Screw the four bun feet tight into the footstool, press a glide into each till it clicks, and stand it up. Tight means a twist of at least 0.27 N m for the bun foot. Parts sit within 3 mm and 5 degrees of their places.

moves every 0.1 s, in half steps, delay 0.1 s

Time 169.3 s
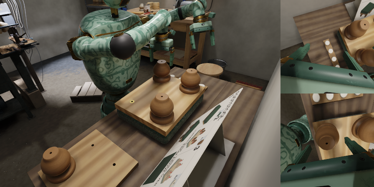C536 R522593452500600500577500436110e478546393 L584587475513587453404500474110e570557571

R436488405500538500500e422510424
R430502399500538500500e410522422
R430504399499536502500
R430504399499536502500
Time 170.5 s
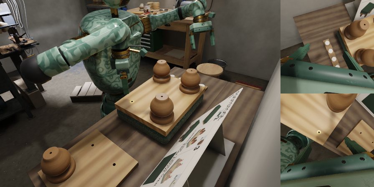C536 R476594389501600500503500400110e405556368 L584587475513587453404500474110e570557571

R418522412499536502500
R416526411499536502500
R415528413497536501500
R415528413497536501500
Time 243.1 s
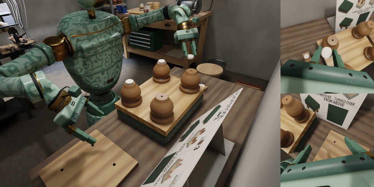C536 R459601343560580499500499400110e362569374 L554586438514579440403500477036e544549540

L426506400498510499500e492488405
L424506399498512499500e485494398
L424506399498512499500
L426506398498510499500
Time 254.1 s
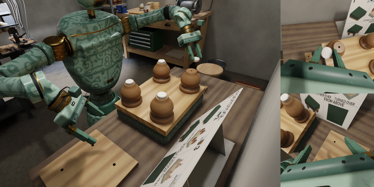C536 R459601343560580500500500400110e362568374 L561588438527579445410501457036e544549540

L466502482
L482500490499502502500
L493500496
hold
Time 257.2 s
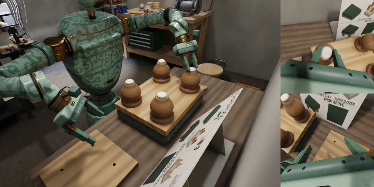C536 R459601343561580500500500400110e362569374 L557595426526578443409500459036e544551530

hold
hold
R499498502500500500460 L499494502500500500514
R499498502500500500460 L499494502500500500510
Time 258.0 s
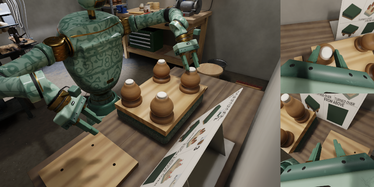C536 R459601343560580500500500400036e362569374 L557594426526579444409500459046e544551530

L499498502
R501500504506502502500 L499488502
R503502509511506506500 L499478502499498502500
R508504515522512511500 L498472512501494515500
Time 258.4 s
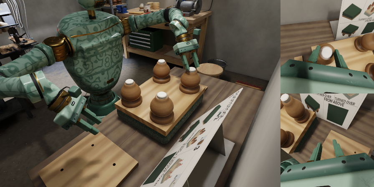C536 R459601343560580501499503400036e363569374 L558593427526579444409500458046e544550530

R510504520533516515500 L498472525505488531500
R514506528544520521500 L500486538506482544500
R517506531551524525500 L498502546507478555500
R520504534554526526500 L499510548508476559500
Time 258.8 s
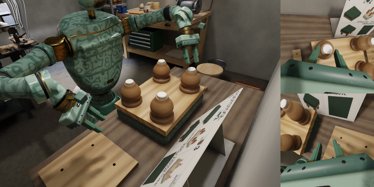C536 R462603348550585517483529406036e373569371 L557589433510585449417479448046e544550533

R522504537554526526500 L499512548507476561500
R520504536554526526500 L497512547507476561500
R520502536554526526500 L494510542507476561500
R520500534554526526500 L494512538510474560500
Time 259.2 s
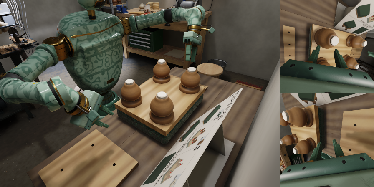C536 R467604356540581543457558431036e385570369 L557591443479586453445450433046e545555537

R523500533553526526500 L491514533510476560500
R523500533553526526500 L491514528508476559500
R523500533554526526500 L490514524507474561500
R523498531554526526500 L489516522507476561500
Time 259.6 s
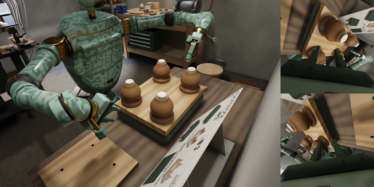C536 R472604363537565566433568470036e395574369 L555594450451572451486439422046e546562539

R523496531555526525500 L488516517508476559500
R525496532555528525500 L489514515508476559500
R524496529554526526500 L491514516508476559500
R525498527554526526500 L492516512507476561500
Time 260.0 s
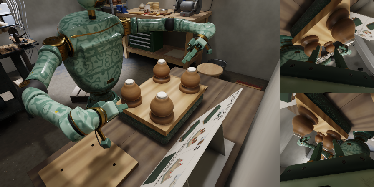C536 R478604370542542581419557513036e399581371 L553597453433548444528447420046e546571542

R525500527553526524500 L492518510507476561500
R525502525555528525500 L493518508508474559500e494538525
R524504523555526525500 L491518508506476557500
R521506520547524522500 L494518506506478552500
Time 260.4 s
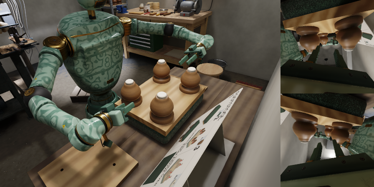C536 R484604376554516583417528548036e396590373 L552601455429520433562474426046e544580548

R518506514540520519500 L497516503505482544500
R511504510529514514500 L497512501505486531500
R506502506518510508500 L498506499502492520500
R501502503 L498502499501496511500
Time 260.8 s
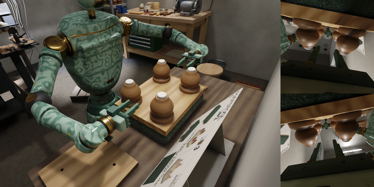C536 R488605379563502578422503563036e393596375 L551605456434502425575497434046e543585551

R499502502504502501500 L498502499
hold
hold
hold
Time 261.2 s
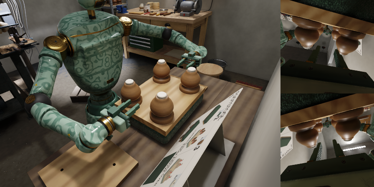C536 R488606379565500576424500565036e392596375 L551605455435501424576500435046e543586552

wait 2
R508508513498500499496 L487508489500500500486
R520520530 L475518475
R535530547 L461526458
R544532557 L454528447500498500500
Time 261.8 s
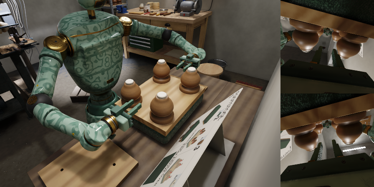C536 R492610385564500577423501564032e394599377 L546609450435500424576500435032e542588549

R543528556 L454526447
R537520548 L461520453
R529516539 L468516464
R522514530 L475512473
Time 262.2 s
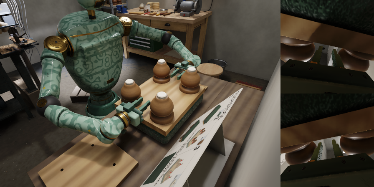C536 R501615395564500577423501564032e399604379 L537614440435500424576500435032e541592544

R515510520 L485510482
R509506511 L490506491
hold
hold
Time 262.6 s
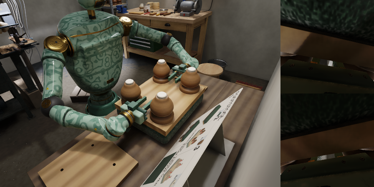C536 R503617398564501576424501564032e401605380 L535615437436500424577500436032e541594542

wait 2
R500500500500500500533 L500502500500500500532
R500502500
L497502501
R500502500 L497502501
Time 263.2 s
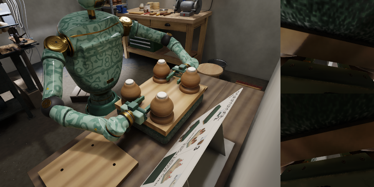C536 R503617398564500577423500564057e401605380 L535616437436500423577500436057e541594542

hold
R500502500501500498500
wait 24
R500498500 L497500501
R500494500 L497494501
R500486500 L497486501
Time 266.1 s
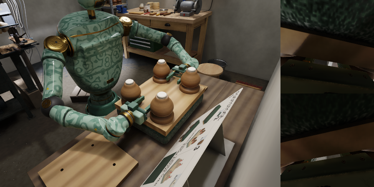C536 R503617398564500577423500564056e401605380 L535616437436500423577500436056e541594542

R500474500 L497474501
R498460499 L497460501
R497446501499500497500 L497446503
R494442504496500494500 L494444504493502496500
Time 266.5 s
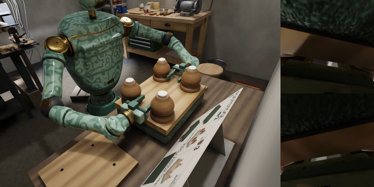C536 R504613398564500577423500564056e400603379 L536611437436501423577501436056e542591543

R494446504491500489500 L494446504490502491500
R497448503487500483500 L495448503485502482500
R497448503480500477500 L495448503480500477500
R494450504475500468500 L494452504474502470500
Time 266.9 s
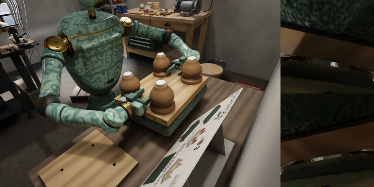C536 R504605398564500577424512564056e399601378 L536603437436501423576488436056e542589545

R494454504470500463500 L494456504470502465500
R494460504470500463500 L494460504468502464500
R494464504470500463500 L494464504468500464500e503488503
R494470504469500460500 L496470505468500462500e501492503
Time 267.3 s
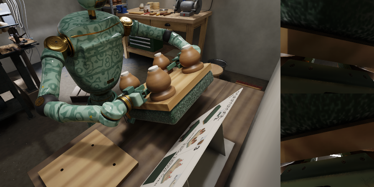C536 R504597397564501577433550555058e399599377 L535595437436500424566450444059e543587546

R496474505469502460500 L496474505470500463500
R494482504469502460500 L496482505470500463500
R495486503469502460500 L497486503468500462500
R495492503469502460500 L497492503468498462500
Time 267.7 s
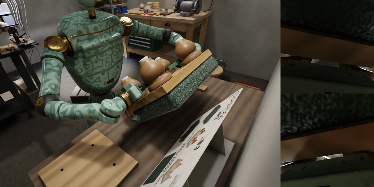C536 R504594398564500577452578540058e400600378 L535593437435500424547422459060e543588546

R495494503467502460500 L496496505468498462500
R495498503467502460500 L496500505468498462500
R495500503467502460500 L496502505468498462500
R495506503468502458500 L496504505468498462500
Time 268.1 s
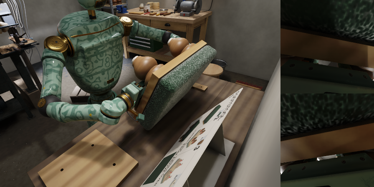C536 R504596398564501577473594521059e400602379 L535594437435500424525406478060e542591545

R495506503468502458500 L496506505468500462500
R495506503468504458500 L496506505466500462500
R495506503468504458500 L496506505466498462500
R495506503468502458500 L494506504466498462500
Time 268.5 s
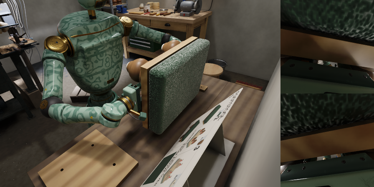C536 R504600398564501577505600494059e401605381 L535599437435500424493400505060e540596545

R495506503468502458500 L496506505467500460500
R495508503468502458500 L496508505467500460500
R495506503468502458500 L496506505466500462500
R495504503468502458500 L494506504466500462500
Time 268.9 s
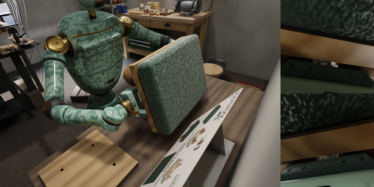C536 R504605398564501577533590471059e401608383 L536603436436500424465411529060e538599544

R495504503468500458500 L494506504466500462500
R495506503466500457500 L494506504469500460500
R495506503468502458500 L496506505469500460500
R495508503468502458500 L496508505468500462500
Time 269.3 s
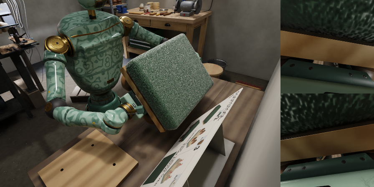C536 R504608398564500577555570454060e402610384 L535606436436500423445430546061e537602544

R495510503467502460500 L496510505468500462500
R495512503467502460500 L496512505468500462500
R497516503467502460500 L496516505469500460500
R497518501470502465500 L496518505472500463500
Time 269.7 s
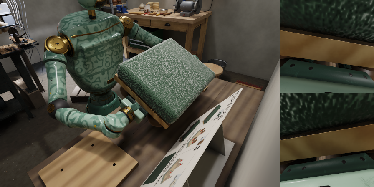C536 R504614398564499577573533440059e403613386 L535612437436500423428467561060e534607542

R497520501473502468500 L496520505475500468500
R496522501477502474500 L494522504479500474500
R496522501482504479500 L494524504484500478500
R497520501486504485500 L496520505488500485500
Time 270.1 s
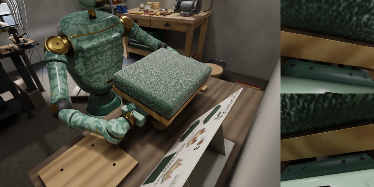C536 R504620398563499577577508437059e404614388 L535618437436500423424492564060e533609541

R497520501490504491500 L496520505492500491500
R497516501 L497516503497500495500
R497514501 L495512503
R497510501 L494510504
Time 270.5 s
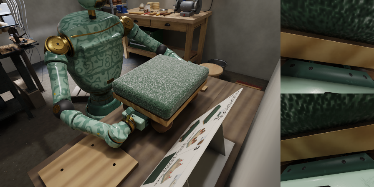C536 R504626398563500577577499437057e405616390 L535625437435500424424501565057e531612538

R497508501 L496510505
R500510500 L497512503
R500510500 L499512502
hold
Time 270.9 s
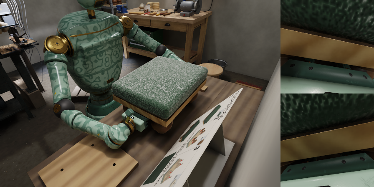C536 R503628398564500577577499436056e406616390 L535626437435499424424501565056e530612537

R502510501
hold
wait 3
R502510501500502500478 L499512502502500501478
hold
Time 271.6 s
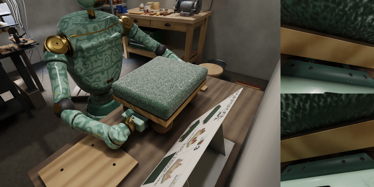C536 R503628398564500577577500436050e406616390 L535626437435499424424501565056e530612537

hold
hold
R494498498 L499498504
R492498491 L506498508
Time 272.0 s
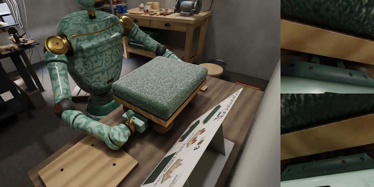C536 R504629398564499577577500436034e406617390 L535627437435499424424500565034e530613537

R486498485 L513498517
R475498473 L522498528
R466498462 L533496540
R457496450 L540494551
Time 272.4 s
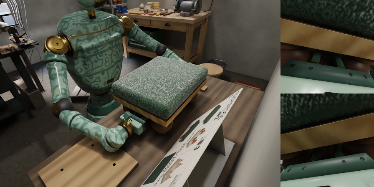C536 R499629393564500577577500436034e403615388 L539627442435500424424500565034e532611540

R453494444 L544494557
R453494444 L546496557
R464496456498500499500 L536496545
R482498479 L516496522
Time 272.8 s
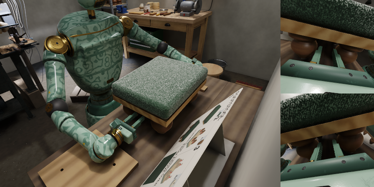C536 R489628381565500576576500435034e400611384 L549626454436500423423500564034e534607544

R495498496500500500500 L503498505
hold
hold
R467478504500500500540 L491478533500500500540
